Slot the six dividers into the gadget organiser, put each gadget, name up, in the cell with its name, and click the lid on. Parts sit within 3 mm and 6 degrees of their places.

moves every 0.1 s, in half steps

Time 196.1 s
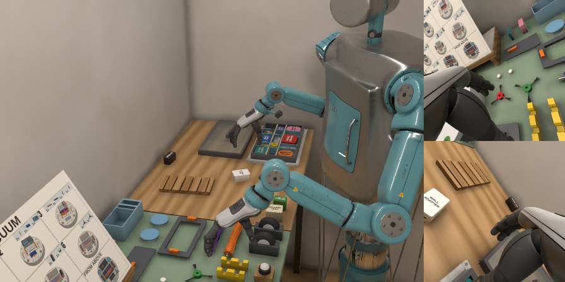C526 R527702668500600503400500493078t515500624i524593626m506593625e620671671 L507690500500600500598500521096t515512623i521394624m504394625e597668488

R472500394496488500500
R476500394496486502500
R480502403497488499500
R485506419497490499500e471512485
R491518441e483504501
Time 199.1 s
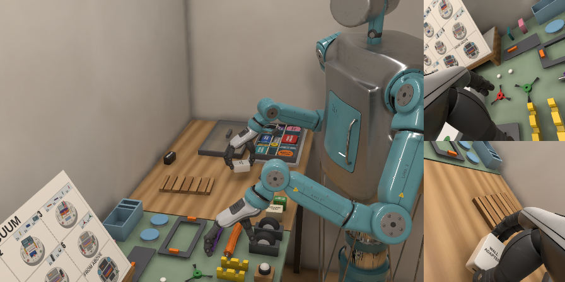C526 R520705639500600500402500482054t515511624i523581625m506581625e611677663 L507690500500600500598500521096t515512623i521394624m504394625e597668488

R496458570500510500500
R496474594500512500500
R497490605500514500500
R502498607500514500500
R509500608502514499500
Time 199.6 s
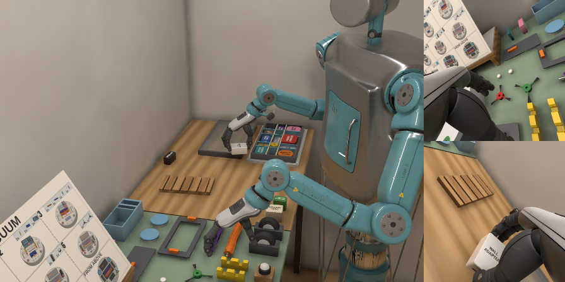C526 R520701665500600500400500494054t515511624i524581625m506581625e613673673 L507690500500600500598500521096t515512623i521394624m504394625e597668488

R517500606502514499500e526478528
R527500604500512500500e531478521
R538500599500512500500
R549500594500514500500
R561500587502514499500
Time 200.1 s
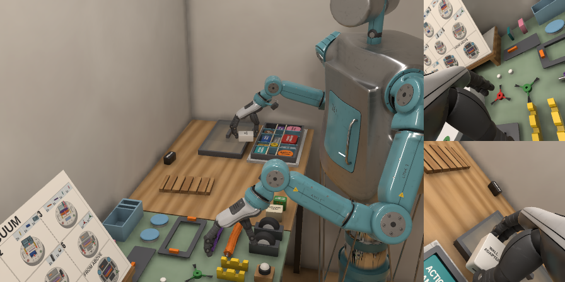C526 R530701691500600499400500506054t515511624i524581625m506581625e622666679 L507690500500600500598500521096t515512623i521394624m504394625e597668488

R571500580502514499500
R580500569500514500500
R587500562500514500500
R594500552502512499500
R599500543502512499500
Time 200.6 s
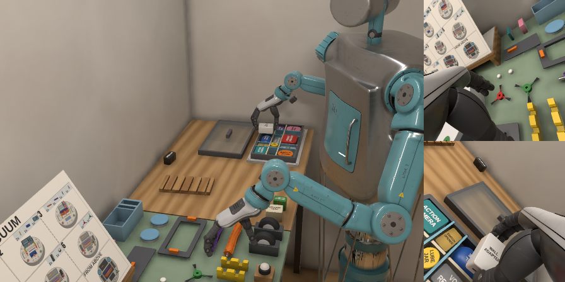C526 R553701708500600500402500518054t515511624i524581625m506581625e639658676 L507690500500600500598500521096t515512623i521394624m504394625e597668488

R599500534500514500500e562470457
R596500529500514500500e556472453
R585502523500510500500e545474460
R570504519501508497500
R551512512
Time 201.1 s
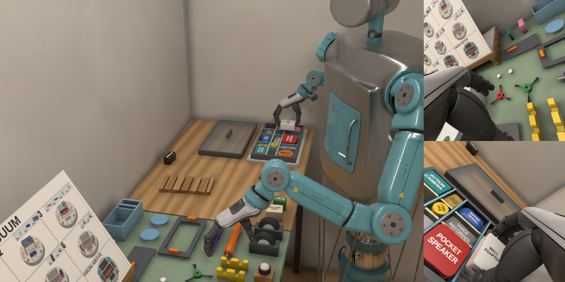C526 R575701714500600500404500527054t515511624i524581625m506581625e653650665 L507690500500600500598500521096t515512623i521394624m504394625e597668488

R535518508500502500500
R520514504
hold
hold
hold
R498508501497500499500
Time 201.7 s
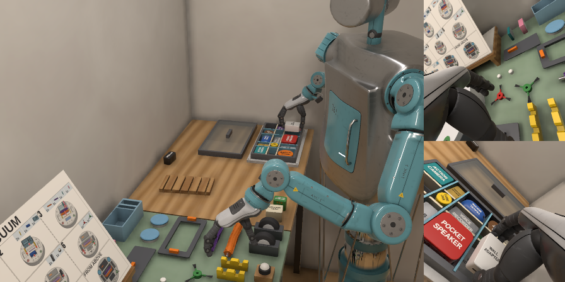C526 R578704715500600500404500528054t515511624i524581625m506581625e655649663 L507690500500600500598500521096t515512623i521394624m504394625e597668488

R498518501495500498500
R497522499496500500500
R498522501
R498518501
R498514501
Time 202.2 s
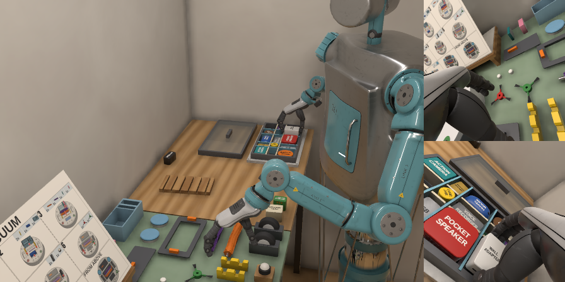C526 R578709715500600497404501528054t515511624i524581625m506581625e653651664 L507690500500600500598500521096t515512623i521394624m504394625e597668488

hold
hold
hold
Rt500506500i500498500m500497500
Rt500501500i500499500m500499500
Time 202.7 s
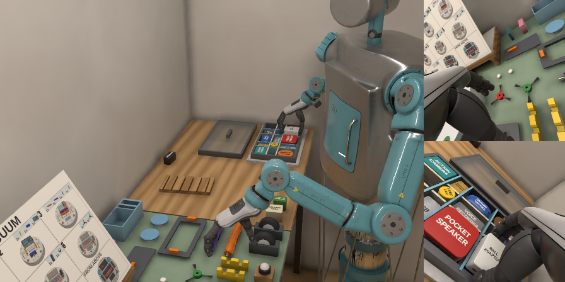C526 R578709715500600498404501528055t515511624i524581625m507581625e653652664 L507690500500600500598500521096t515512623i521394624m504394625e597668488

Rt500499500i500501500m500501500
Rt500499500i500502500m500502500
Rt500498500i500503500m500503500
Rt500498500i500503500m500503500
Rt500492500i500508500m500509500
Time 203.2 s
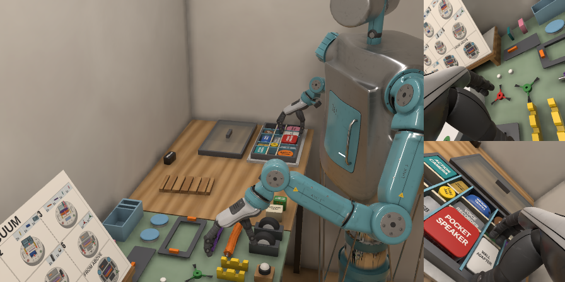C526 R578709715500600498404501528061t515508625i524584626m507584625e653652664 L507690500500600500598500521096t515512623i521394624m504394625e597668488

R500500500t500492500i500510500m500510500
hold
hold
hold
hold
R495488498500498500500
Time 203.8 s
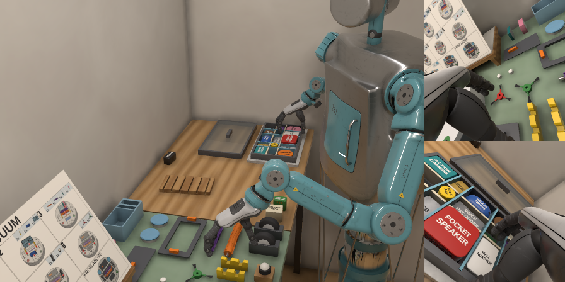C526 R578709715500600498404501528078t515500625i524594626m507593625e653652664 L507690500500600500598500521096t515512623i521394624m504394625e597668488

R487464495500494500500
R464454488504488498500
R437466478505478498500
R412482472508470499500
R399494467509466500500
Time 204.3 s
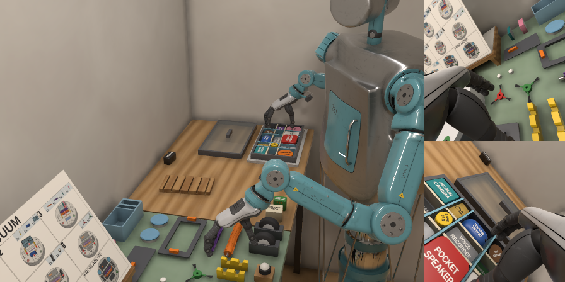C526 R565701711501600502401501513078t515500625i524594626m507593625e649651672 L507690500500600500598500521096t515512623i521394624m504394625e597668488

R393500463509466500500e434528554
R393500463511464500500e425528554
R393500463512464501500
R393500463510464502500
R394500465509464505500
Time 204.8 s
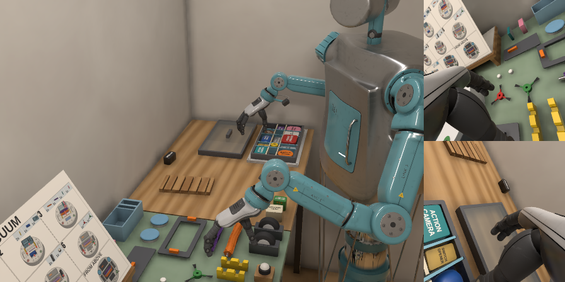C526 R534702701499599512403501477078t515500625i524594626m507593625e629657687 L507690500500600500598500521096t515512623i521394624m504394625e597668488

R394498465509464505500
R393500463509464505500
R393500463509464505500
R394500465510464507500
R394500465508464507500e397494514
